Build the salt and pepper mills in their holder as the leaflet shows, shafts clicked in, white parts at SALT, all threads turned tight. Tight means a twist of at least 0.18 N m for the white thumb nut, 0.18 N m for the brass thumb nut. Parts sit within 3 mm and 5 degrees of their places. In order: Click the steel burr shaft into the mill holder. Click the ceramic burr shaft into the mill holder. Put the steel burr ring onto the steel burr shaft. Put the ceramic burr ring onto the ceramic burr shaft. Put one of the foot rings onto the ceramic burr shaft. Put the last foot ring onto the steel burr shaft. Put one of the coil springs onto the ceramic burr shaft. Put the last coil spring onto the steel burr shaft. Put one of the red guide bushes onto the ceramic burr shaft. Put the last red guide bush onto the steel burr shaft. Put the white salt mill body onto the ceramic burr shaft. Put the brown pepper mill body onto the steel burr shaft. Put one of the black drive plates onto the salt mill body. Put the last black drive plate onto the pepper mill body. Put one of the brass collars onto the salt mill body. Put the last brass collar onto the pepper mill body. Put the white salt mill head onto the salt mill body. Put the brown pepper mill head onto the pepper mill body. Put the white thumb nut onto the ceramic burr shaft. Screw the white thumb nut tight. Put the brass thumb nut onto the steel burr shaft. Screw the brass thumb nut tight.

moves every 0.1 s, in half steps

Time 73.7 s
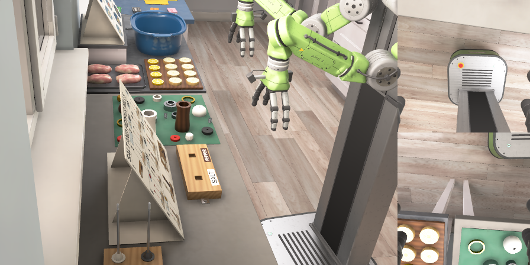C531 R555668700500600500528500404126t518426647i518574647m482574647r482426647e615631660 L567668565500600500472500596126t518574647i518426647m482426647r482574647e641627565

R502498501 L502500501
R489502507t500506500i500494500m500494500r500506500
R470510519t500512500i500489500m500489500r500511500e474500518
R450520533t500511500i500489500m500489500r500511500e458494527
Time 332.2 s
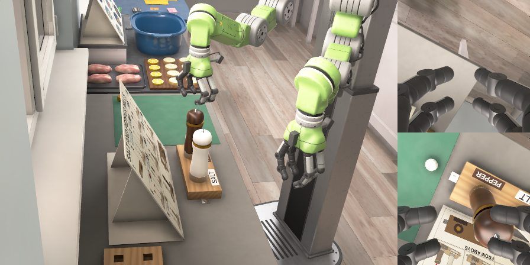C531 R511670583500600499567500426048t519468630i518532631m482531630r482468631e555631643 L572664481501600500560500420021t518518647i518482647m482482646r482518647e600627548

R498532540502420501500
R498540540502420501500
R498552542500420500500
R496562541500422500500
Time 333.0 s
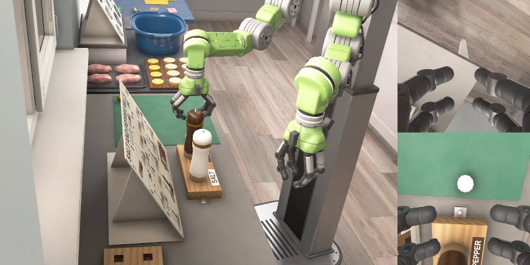C531 R510696599501600501594499533048t519468630i518532631m482531630r482468631e562639656 L572664481500600500560500420021t518518647i518482647m482482646r482518647e600627548

R500576534499434502500
R501556526497450501500
R501530515497472501500
R500510506499490502500
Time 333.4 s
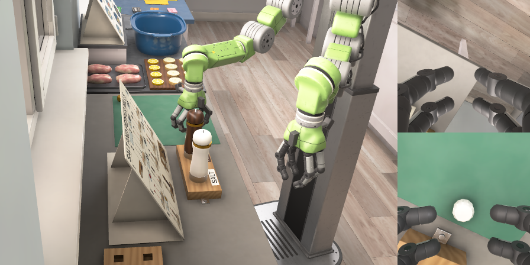C531 R510708604500600500576500565048t519468630i518532631m482531630r482468631e564642659 L572664481500600500560500420021t518518647i518482647m482482646r482518647e600627548

hold
hold
R501500503
hold
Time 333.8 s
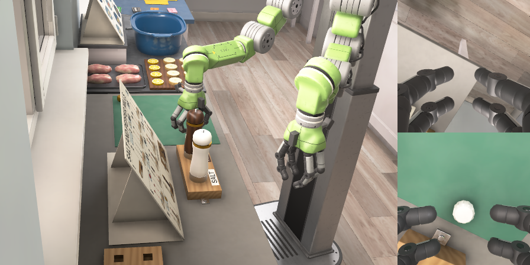C531 R510709605500600500575500566048t519468630i518532631m482531630r482468631e564643659 L572664481501600500560500420021t518518647i518482647m482482646r482518647e600627548

R501514504t499505500i500494500m500495500r500506500
R499538504t499511500i500489500m500489500r500511500
R499552504t500512500i500488500m500488500r500512500
R501546504t500502500i500498499m500498499r500502499
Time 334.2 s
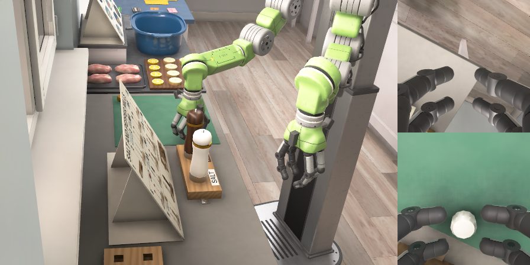C531 R509717605500600500575500566028t518479630i518522631m482522631r482478631e564645659 L572664481501600500560500420021t518518647i518482647m482482646r482518647e600627548

R501530503t500502499i500496498m500497498r500504498
R501514503t500499500i500497500m500498500r500503500
Rt500502501
Rt500503501r500502501
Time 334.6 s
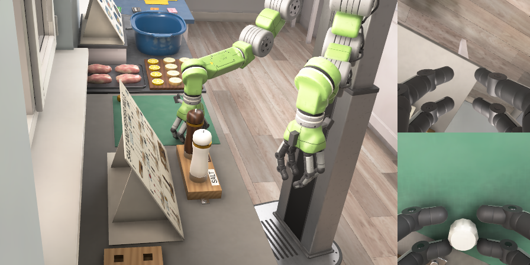C531 R509720605500600500576500566025t518478631i518520630m482520630r482481630e564646659 L572664481500600500560500420021t518518647i518482647m482482646r482518647e600627548

Rt500502499i500497499m500498499r500502499
Rt500504500i500496500m500496500r500504500
Rt500504500i500495500m500496500r500505500
Rm500496501r500504501
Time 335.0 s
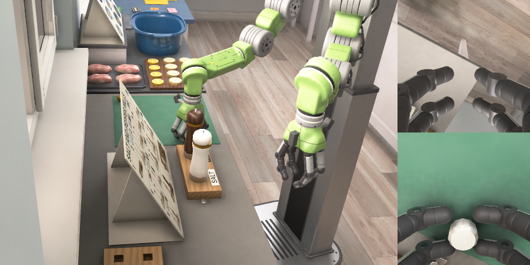C531 R509720605500600500576500566017t518483630i518515630m482517630r482484630e564646659 L572664481501600500560500420021t518518647i518482647m482482646r482518647e600627548

Rt500504500i500495500m500496500r500504500
Rt500503500i500495500m500495500r500505500
Rt500504500i500495500m500495500r500505500
Rt500504500i500495500m500495500r500505500
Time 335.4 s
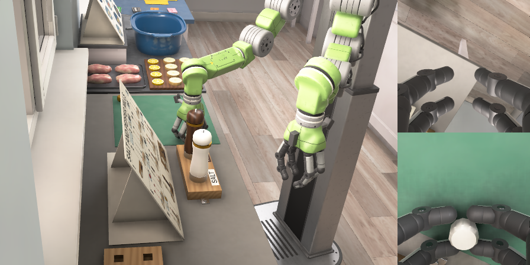C531 R509720605500600500576500566008t518487631i518511630m482512630r482488631e564646659 L572664481501600500560500420021t518518647i518482647m482482646r482518647e600627548

Rt500504500i500495500m500501500r500499500
Rt500504500i500495500m500501500
Rt500504500i500496500r500498500
Rt500504500i500497500
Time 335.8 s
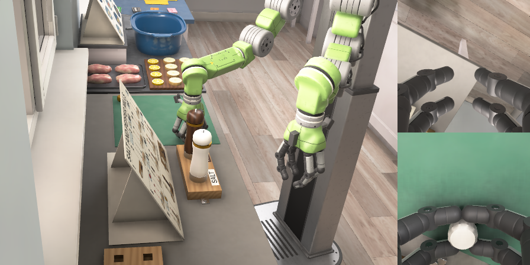C531 R509720605500600500576500566000t518492631i518506631m482512631r482488631e564646659 L572664481501600500560500420021t518518647i518482647m482482646r482518647e600627548

Rt500504500
Rt500501499i500496498m500497499r500504499
Rt500503497i500492496m500493497r500507497
hold
hold
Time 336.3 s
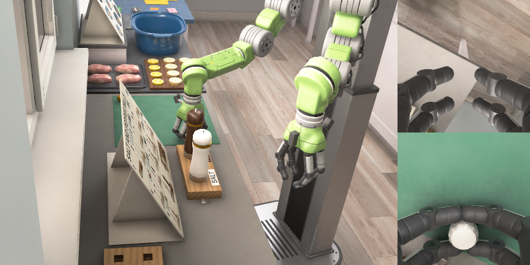C531 R509720605500600500576500566000t518493631i518505631m482509629r482491630e564646659 L572664481501600500560500420021t518518647i518482647m482482646r482518647e600627548

R501482503t500504497i500493495m500495497r500505497
R499456502t500505497i500492495m500494497r500506497
R501428498500496500500t500506497i500491494r500507496
R501406496501494498500m500494497
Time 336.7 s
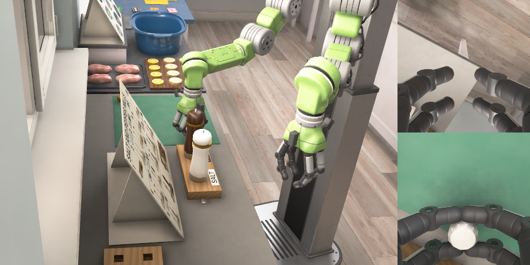C531 R509712605500600500575500566000t518493630i518504630m482507628r482492629e564644659 L572664481501600500560500420021t518518647i518482647m482482646r482518647e600627548

R503394492501488498500t500507496i500489494m500493497r500508496
R503390486500482500500t500507495i500488492m500493495r500508495
R504392478500474500500m500492496r500509495
R505394470501466498500t500508495i500487492
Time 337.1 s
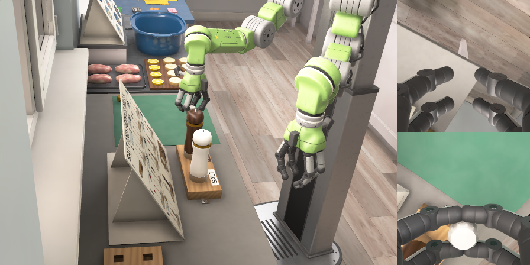C531 R510689602499600499566501575000t518493630i518504631m482506628r482494628e563636658 L572664481501600500560500420021t518518647i518482647m482482646r482518647e600627548

R507406464503458499500m500492496
R508422460503454499500
R507440456501450498500r500509495
R507452451500444500500e480472461
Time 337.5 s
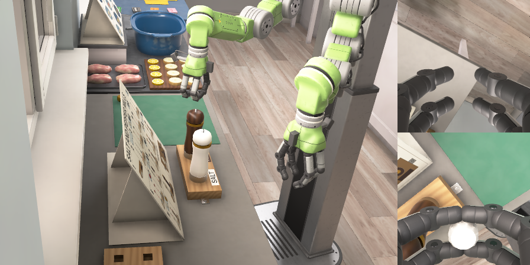C531 R511673593500600500538500593000t518493630i518504631m482506628r482494629e559626651 L572664481501600500560500420021t518518647i518482647m482482646r482518647e600627548

R509462446500436500500e482480457
R509470440500430500500e481478453
R511476436498426499500
R511484436498424499500
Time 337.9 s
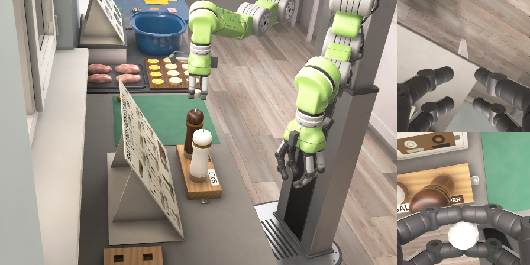C531 R513667580500600501489499599000t518493630i518504631m482506628r482494629e555621641 L572664481501600500560500420021t518518647i518482647m482482646r482518647e600627548

R511490436498424499500
R511494434498424499500
R511496434497424501500
R511496436497424501500
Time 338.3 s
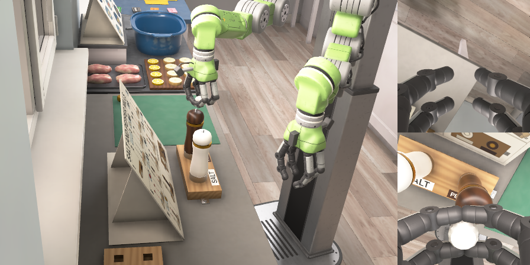C531 R514665565500600501438499579000t518493630i518504631m482506628r482494629e553615631 L572664481501600500560500420021t518518647i518482647m482482646r482518647e600627548

R511498436498424499500
R511498436496424499500
R511500434496424501500e491484448
R509500435496424501500e492486446 Le499500497
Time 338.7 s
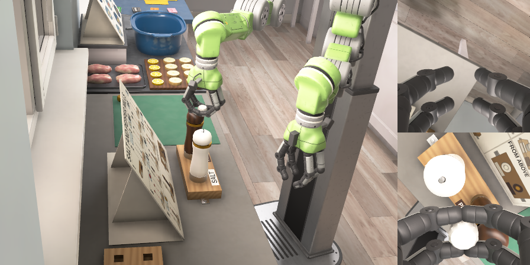C531 R516665551500600501406500534000t518493630i518504631m482506628r482494629e551610620 L572664481501600500560500420021t518518647i518482647m482482646r482518647e600627548

R510508444497434501500
R507520458497450501500
R506524477498470499500
R503512492
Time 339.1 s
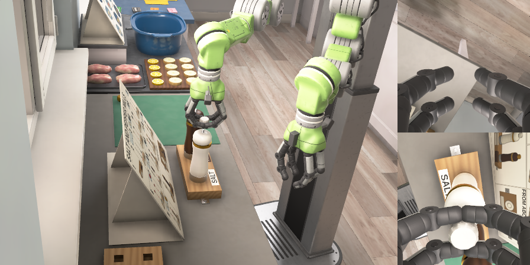C531 R518668542500600501400500498000t518493630i518504631m482506628r482494629e549607611 L572664481501600500560500420021t518518647i518482647m482482646r482518647e600627548

hold
R501500504497500501500
hold
hold
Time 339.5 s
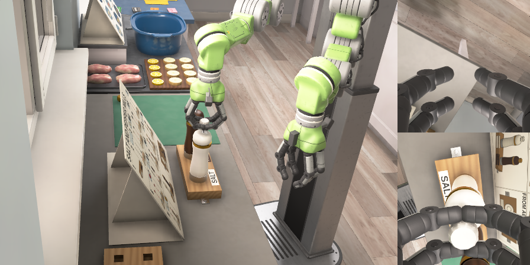C531 R518669541500600500400500495000t518493630i518504631m482506628r482494629e550608612 L572664481501600500560500420021t518518647i518482647m482482646r482518647e600627548

R499504502
R497510501
R499514504
R501514504500508500500
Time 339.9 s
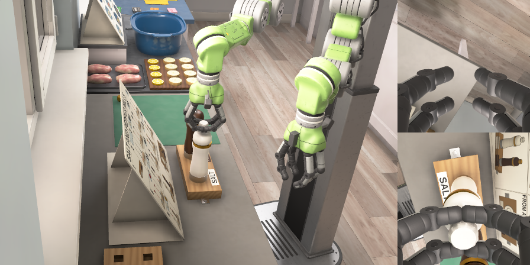C531 R517671541500600500400500495000t518493630i518504631m482506628r482494629e549609611 L572664481501600500560500420021t518518647i518482647m482482646r482518647e600627548

R502510505500548500500
R501502503499594502500
R501502504500616500500
R501502504500620500500
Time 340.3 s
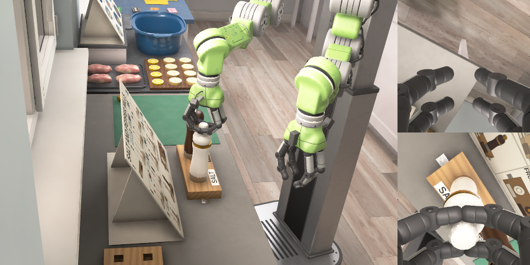C531 R517672541500600500413500549000t518493630i518504631m482506628r482494629e549612611 L572664481500600500560500420021t518518647i518482647m482482646r482518647e600627548

R501502503500622500500
R501502503500622500500
R501502503500622500500m500491495
R501502503500620500500
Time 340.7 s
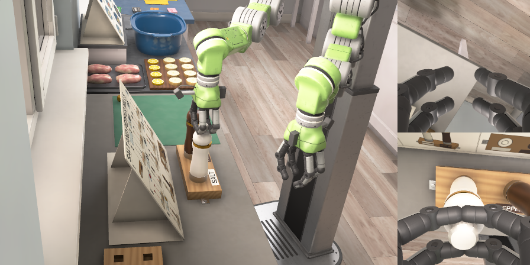C531 R517672541500600500472500596000t518493630i518504631m482506628r482494629e549617611 L572664481500600500560500420021t518518647i518482647m482482646r482518647e600627548

R501502503500620500500
R501502503500622500500
R501502503501622498500
R501502503501622498500
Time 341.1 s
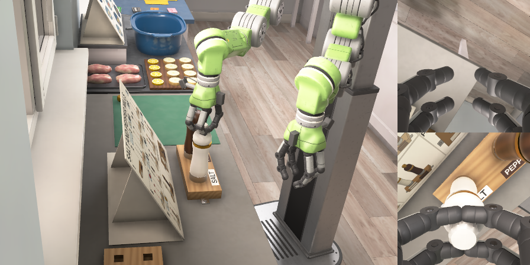C531 R517672541500600500565500576000t518493630i518504631m482506628r482494629e549620611 L572664481500600500560500420021t518518647i518482647m482482646r482518647e600627548

R501502503500620500500
R501502503500620500500
R501502503500622500500
R501502503500622500500
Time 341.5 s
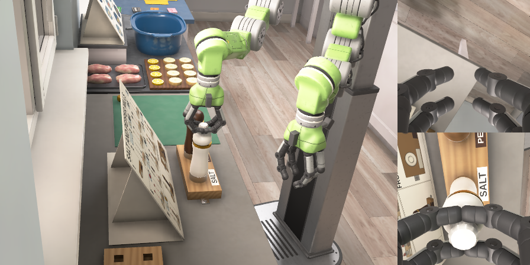C531 R517672541500600500600500498000t518493630i518504631m482506628r482494629e549623611 L572664481500600500560500420021t518518647i518482647m482482646r482518647e600627548

R499502502500620500500
R499502502500620500500
R499502504500622500500
R501502504498622499500
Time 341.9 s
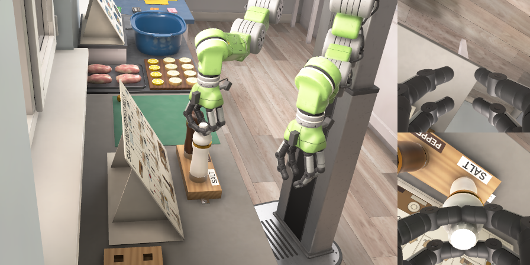C531 R517673541500600500562500422000t518493630i518504631m482506628r482494629e549625610 L572664481500600500560500420021t518518647i518482647m482482646r482518647e600627548

R499502502498620499500
R499502502500620500500
R501500504500622500500
R501502504500622500500t500509495
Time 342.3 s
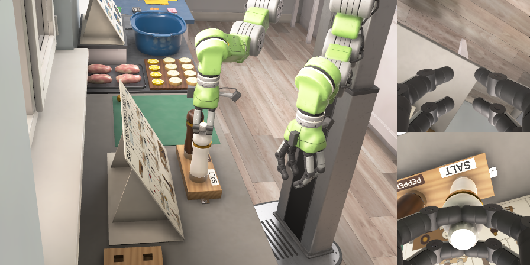C531 R518673541500600500480500402000t518493630i518504631m482506628r482494629e549627610 L572664481500600500560500420021t518518647i518482647m482482646r482518647e600627548

R499502504500622500500
R501500504500612500500
R501500504500572500500
R501502503500528500500
